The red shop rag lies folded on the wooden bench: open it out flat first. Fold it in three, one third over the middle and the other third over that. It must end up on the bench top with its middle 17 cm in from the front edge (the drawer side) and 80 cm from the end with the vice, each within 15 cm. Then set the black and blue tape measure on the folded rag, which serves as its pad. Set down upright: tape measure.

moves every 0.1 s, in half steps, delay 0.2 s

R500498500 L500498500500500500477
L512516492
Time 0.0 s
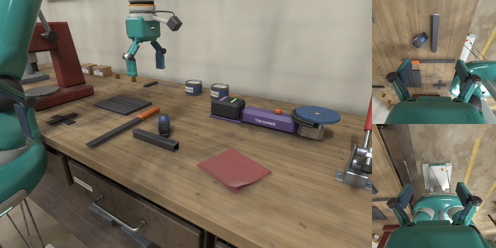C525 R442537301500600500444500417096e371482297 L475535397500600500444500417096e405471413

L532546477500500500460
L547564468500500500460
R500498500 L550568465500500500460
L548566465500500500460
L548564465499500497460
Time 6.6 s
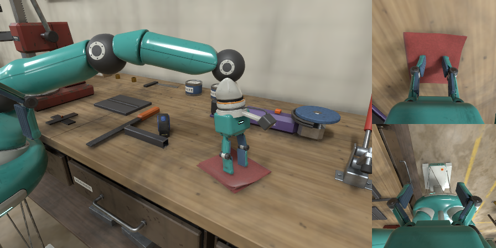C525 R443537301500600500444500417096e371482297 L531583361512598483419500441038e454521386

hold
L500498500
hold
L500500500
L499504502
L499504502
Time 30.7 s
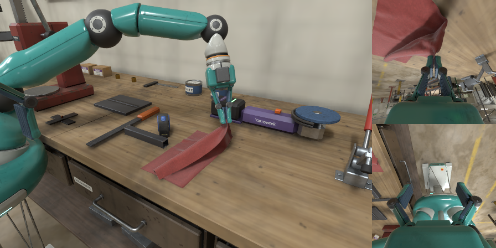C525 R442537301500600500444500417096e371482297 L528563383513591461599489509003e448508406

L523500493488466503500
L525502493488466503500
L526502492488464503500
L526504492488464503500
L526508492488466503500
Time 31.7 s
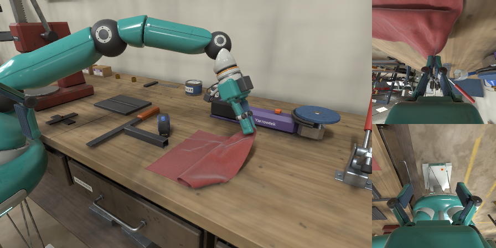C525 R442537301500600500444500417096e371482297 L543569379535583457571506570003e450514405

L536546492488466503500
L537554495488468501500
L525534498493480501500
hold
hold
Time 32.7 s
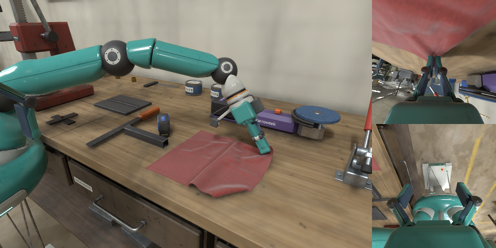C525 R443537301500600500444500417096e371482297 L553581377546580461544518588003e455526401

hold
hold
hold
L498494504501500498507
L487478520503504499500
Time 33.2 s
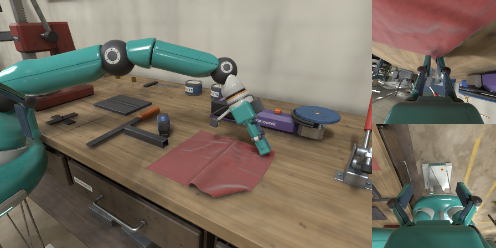C525 R443537301500600500444500417096e371482297 L553581377546580461544518588015e455526401

L475460537504508500504
L475460531510518498500
L480470515515528496500
R500498500 L488476503517530497500
L487478499517530497504
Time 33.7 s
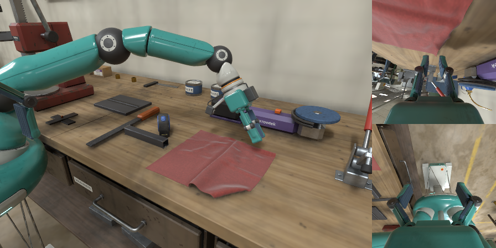C525 R442537301500600500444500417096e371482297 L549574382543581461554512584024e452519405

L486480498517532497500
L487478501517532497500
L486482496517530497500
L486486492518530495500
L485486489518532495500
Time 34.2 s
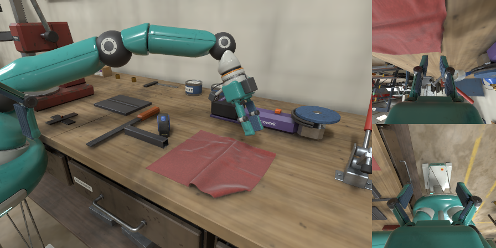C525 R442537301500600500444500417096e371482297 L546569382535586463576497565028e453520403

L486486487517532497503
L485492485517530497500
L485494480517530497500
L484494477517532497500
L483494475518532495500
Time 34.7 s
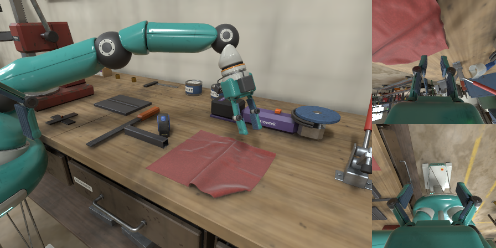C525 R443537301500600500444500417096e371482297 L542567378528590468591485538031e454521399

L484498473518530495500
L484496473517530497500
L483496475517530497500
L484496473517532497500
L483496475517532497500
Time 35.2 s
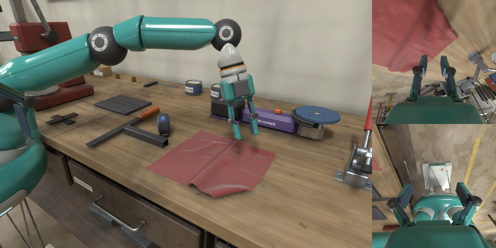C525 R442537301500600500444500417096e371482297 L538566371524594476597477506031e453517393

L484498473518530495500
L485496474518530495500
L483496475517530497500
L483496475517530497500
L484496473517532497500
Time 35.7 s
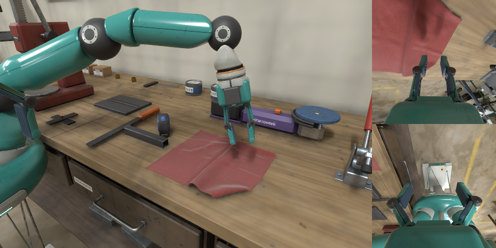C525 R442537301500600500444500417096e371482297 L533566364522596485593475472031e451513388

L484496473517532497500
L485498476518530495503
L485496474518530495500
L484494473517530497500
L484496473517530497500
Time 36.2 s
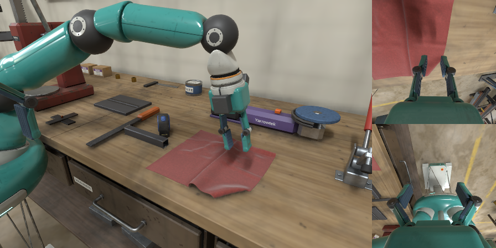C525 R442537301500600500444500417096e371482297 L529566356523597495579479442031e448509383

L485498474518532495500
L485496476518532495500
L483496475517530497500
L484496473517530497500
L485496474517530497500
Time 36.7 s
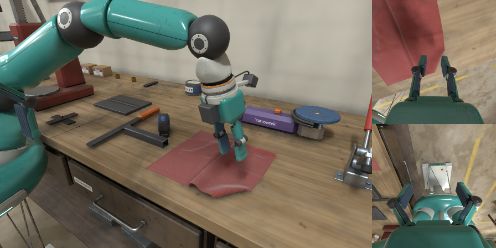C525 R442537301500600500444500417096e371482297 L525566349527596504557488419034e445505378

L485494474515530496500
L485496476515530496500
L489496484510518498500
hold
L499498502500500500500
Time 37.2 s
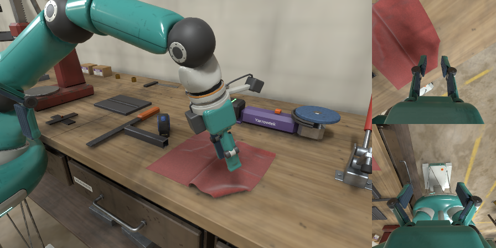C525 R442537301500600500444500417096e371482297 L521566342532594510531500405034e442502374

hold
hold
L510528491500504511500
L520560480499506522500
L520576480500506520500
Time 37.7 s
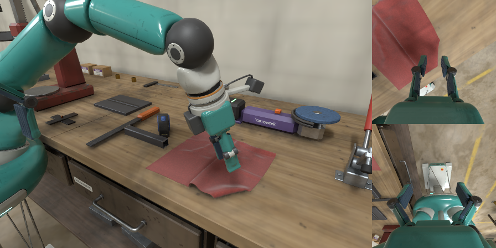C525 R442537301500600500444500417096e371482297 L521566341532594510531500405034e442502374

L512572488501506513500
L502548495
L500522500499500502489
L498504505500500500500
L495500511500500500479
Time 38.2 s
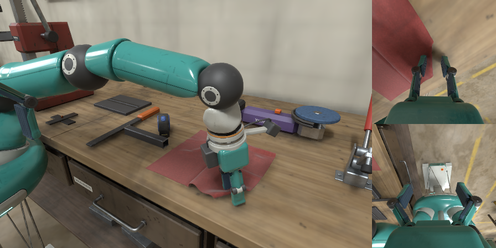C525 R442537301500600500444500417096e371482297 L525583337519598509526504403034e450525365

L496500514
L497502512500500500477
L495502511
L497502512
L499502508
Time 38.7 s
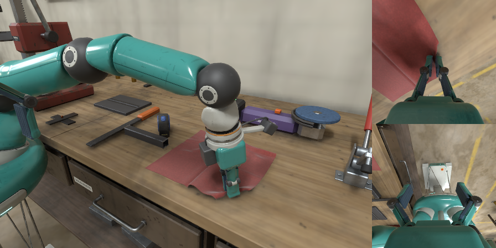C525 R442537301500600500444500417096e371482297 L524584340519598510526505404003e450522367

hold
hold
L499490502487500499500
L499478502476500496500
L498472504469500495500
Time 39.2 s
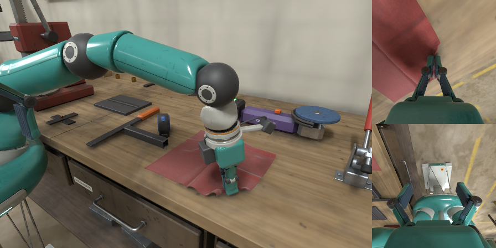C525 R442537301500600500444500417096e371482297 L524583341519598508526503403002e450520369

L497472501469502495500
L498476499469502495500
L500480500469500495500
L500480500469500495500
L500482500471500496500
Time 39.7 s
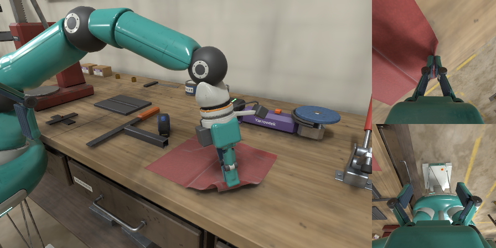C525 R442537301500600500444500417096e371482297 L524578341523595481525475406002e447507381

L500488500481500498500
hold
hold
hold
hold
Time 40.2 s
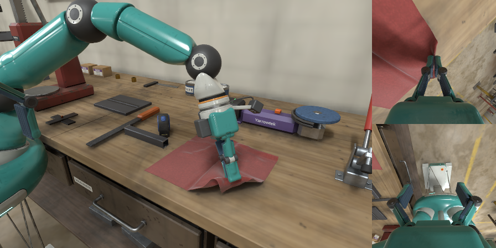C525 R442537301500600500444500417096e371482297 L524575341525590465524459412002e445503388

L497502507512500503500
L494508513525502507500
L496508514530500507500
L495510515530500507500
L495512517530500507500
L495514515527500508500
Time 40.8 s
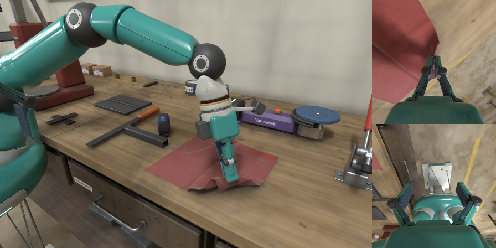C525 R442537301500600500444500417096e371482297 L524577343522595479525474407002e447506384

L494516513527500508500
L495518511527498508500
L497510507518500504500
L498502504506500501500
hold
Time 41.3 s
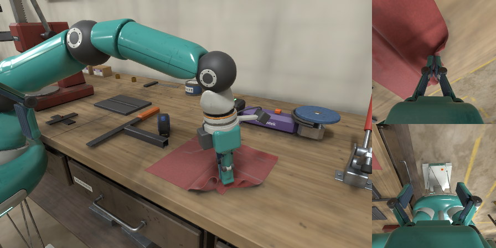C525 R442537301500600500444500417096e371482297 L523582347514599505526501404002e449515375

hold
L498506499
L498512499500500500512
L501508498501500498500
L502502495502502496523
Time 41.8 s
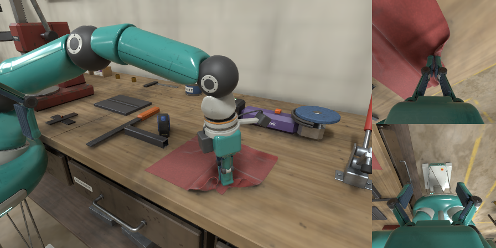C525 R442537301500600500444500417096e371482297 L523583347514599508526504404002e450517374

L506502485501502494500
L510502478501500492507
L512502468501500492500
L515502461501500492500
L516502459503500493500
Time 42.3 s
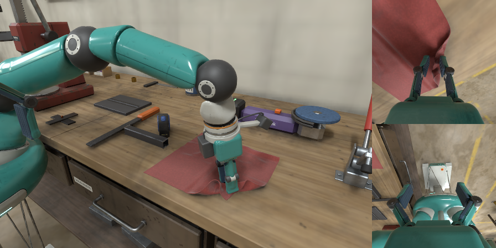C525 R442537301500600500444500417096e371482297 L524583345519598508526503404027e449517372

L514502463502500495500
L508502477
L501502492
hold
hold
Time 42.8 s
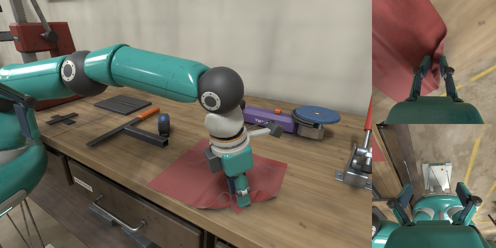C525 R442537301500600500444500417096e371482297 L528583336524597510526503404027e450528362

hold
L483470510501508503500
L467442520500516504500
L457442527499524506500
L455462528500530511500
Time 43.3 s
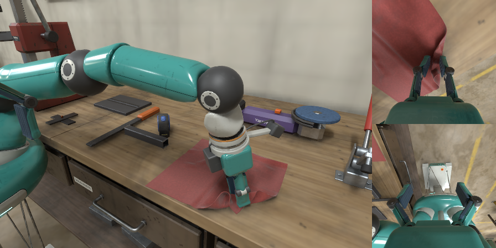C525 R443537301500600500444500417096e371482297 L527582336523597510524504403027e449524364

L457472529500530511500
L457474529500530511500
L454472530501532513500
L457472529501532513500
L457474529500530511500
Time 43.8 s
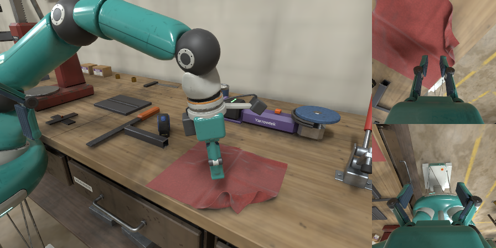C525 R443537301500600500444500417096e371482297 L515571344517598504497505400028e443502377

L457474529500530511503
L457472529501532512500
L457472529501532512500
L457472529501530512500
L460474526500528511500
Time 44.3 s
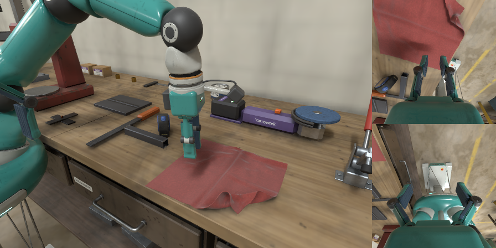C525 R442537301500600500444500417096e371482297 L503564352507600501467503406030e437492386

L473484516499518506500
hold
L500498500
hold
L503498499500498500500
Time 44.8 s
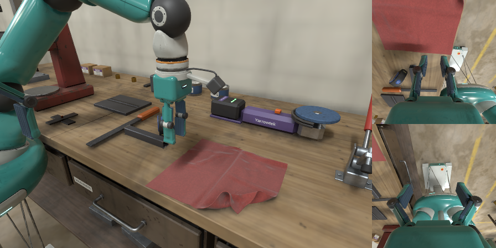C525 R442537301500600500444500417096e371482297 L495560357501600500448500414031e433487391

L515502487500488496500
L531508474500476491504
L540510469499470488500
L542510470497470488506
L539510471497470488500
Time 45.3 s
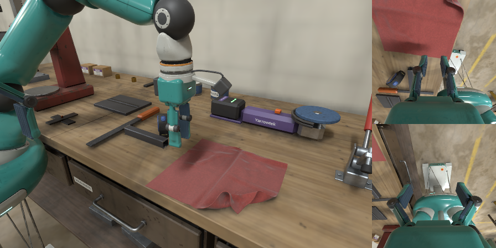C525 R442537301500600500444500417096e371482297 L499561354504600500457502410031e435489388

L539510471499470488500
L540510469499470487500
L540510469499470487505
L539508471498470486500
L539508471497470488500
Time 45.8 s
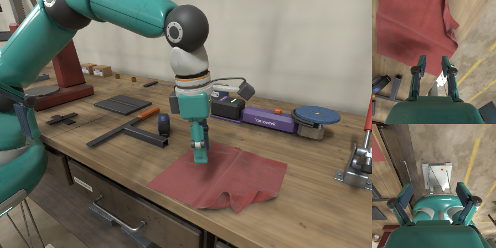C525 R442537301500600500444500417096e371482297 L510564345515599501485503401037e440496380

L539508471499470488500
L540510469499470487504
L540510469499470487500
L536508472499474488500
L523504484499484493500
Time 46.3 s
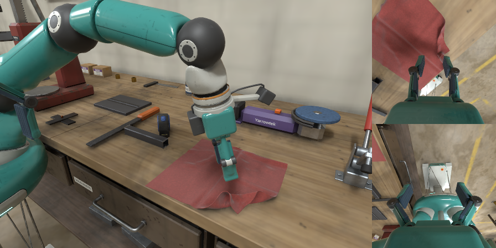C525 R443537301500600500444500417096e371482297 L521568337525597506515502401046e445508370

hold
hold
hold
L503524508501504492487
L504552515504506486486
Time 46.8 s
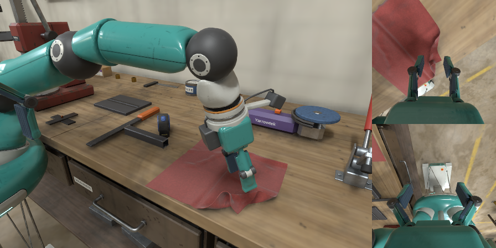C525 R442537301500600500444500417096e371482297 L527569333529595509528500404046e447518363

L499556513502506490500
L498546505
L499534502
L500524500500500500510
L500510496
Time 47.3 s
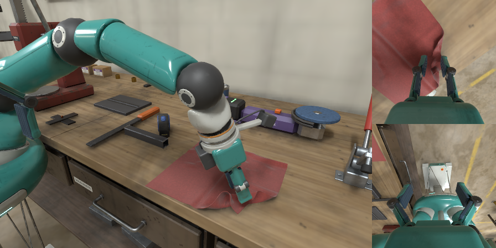C525 R442537301500600500444500417096e371482297 L527581335536593509524500403032e447513368

L499506493500500500522
L503508488
L506506487500500500514
L503508488
L503508488500500500514
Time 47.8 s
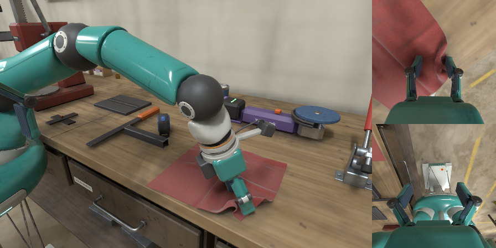C525 R442537301500600500444500417096e371482297 L528584334537593509524500403055e447516367

L503508488
L503508488500500500513
L502508490
L504508491499500502511
L504508491
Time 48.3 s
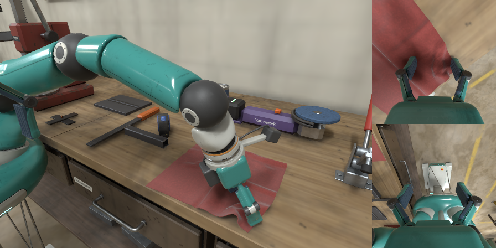C525 R442537301500600500444500417096e371482297 L529585331537592509525500403081e448520363

L504506491
L501504494
hold
hold
L484470517500508504492
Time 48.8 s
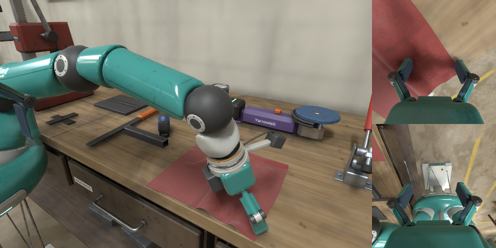C525 R442537301500600500444500417096e371482297 L530586329536593509525500403093e448525361

L466440537501516507490
L460436555501522512486
L461456559501530518476
L464468561502532521500
L466472562502532521467
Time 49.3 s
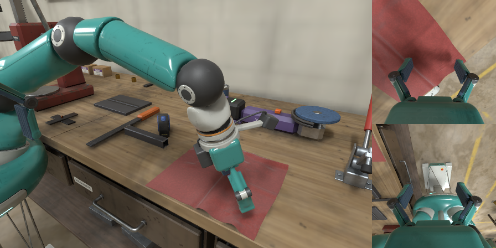C525 R442537301500600500444500417096e371482297 L524578335532594506514502401092e446510369

L464470563503532519500
L462468562503532519460
L464470563502532521500
L465470563502532521473
L464470561503532519500
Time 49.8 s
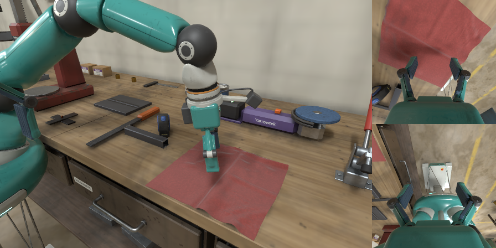C525 R442537301500600500444500417096e371482297 L515570352516599501482504402067e442499384

L466472557501530518500
L478482534501520512500
L493492512
L500498500
hold
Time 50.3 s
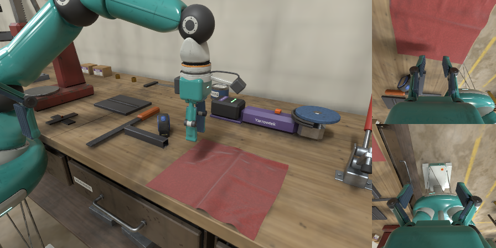C525 R442537301500600500444500417096e371482297 L506563367500600500456500410040e440494392

L500504504
L503536519500504500500
L506572531500510500500
L506588531500510500500
L505582524500506500500
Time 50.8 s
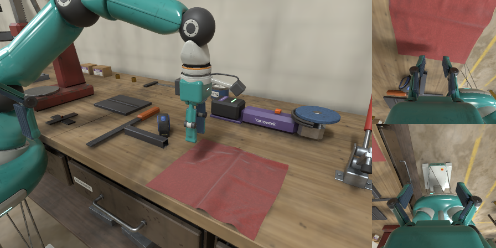C525 R442537301500600500444500417096e371482297 L507567369500600500455500411040e440495393

L501554512
L498522505
L489504510
L481504522
L479504528500500500500
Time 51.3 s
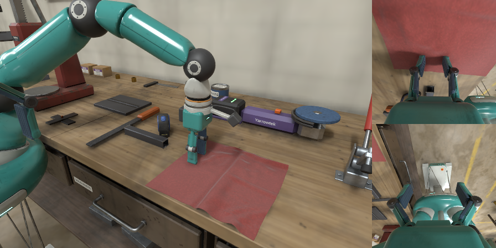C525 R442537301500600500444500417096e371482297 L508584374500600500450500413040e444500395

L476502529
L475502526
L478504525
L486504518
hold
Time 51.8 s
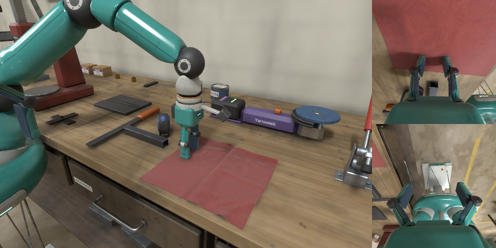C525 R442537301500600500444500417096e371482297 L503584380500600500450500413041e440496400

hold
hold
L499472487500502500497
L499444469500502500505
L498442445500502500500
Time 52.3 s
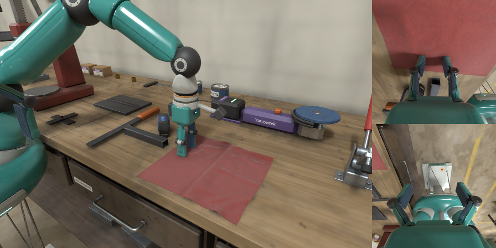C525 R442537301500600500444500417096e371482297 L501584382500600500450500413040e439494402

L497462427
L502472418500504500500
L502474418500506500497
L499472419
L499472419500504500500
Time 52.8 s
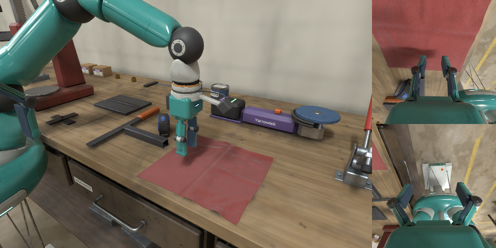C525 R443537301500600500444500417096e371482297 L501572364500600500447500415034e438493394

L502474418
L501476424499504502500
L499484453
L499494487498500499497
hold
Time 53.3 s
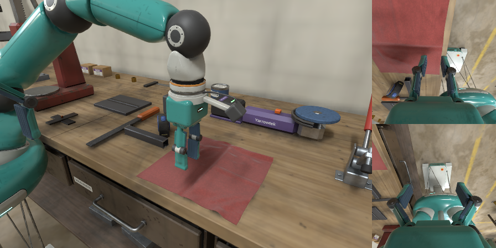C525 R443537301500600500444500417096e371482297 L501566342499600501444500417033e440497379

hold
hold
hold
hold
L513516482
L528536462501500498500
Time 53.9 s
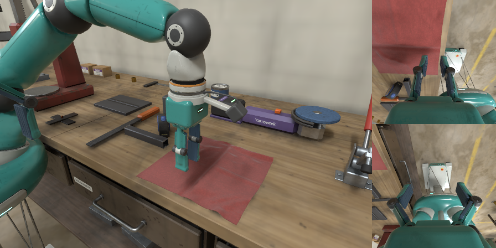C525 R442537301500600500444500417096e371482297 L502566342500600500444500417030e440498378

L535546454503502499500
L533546460
L520552474501500498500
L508554486
L504538495
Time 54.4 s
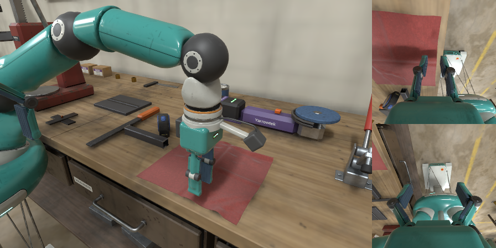C525 R443537301500600500444500417096e371482297 L508575333500600501444501417030e446512368

L503520499498500499491
L500506504
L501502507500500500482
L505502509
L505504509500500500477
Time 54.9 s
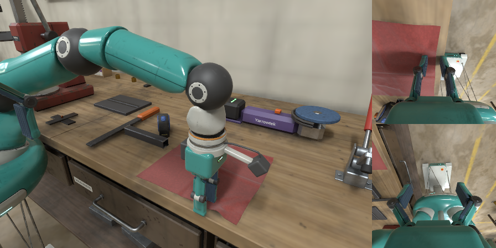C525 R442537301500600500444500417096e371482297 L510584331501600501444501417029e448517367

L505504509
L503504508
L501504507
hold
hold
